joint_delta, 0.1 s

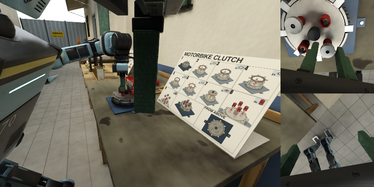R joints 159 65 -90 111 -61 115 -107, 398 -338 253, 0 0 -100, -35 -94 0, 110. L joints 133 50 -87 119 102 -97 64, 441 216 98, -1 0 -100, -9 -100 0, 32. Torso joints 336. Base. Camera 389 -398 307, 21 91 -36, 98 -22 1

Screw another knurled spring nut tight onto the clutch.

R500499500500500500500500 L499500500500500500495478
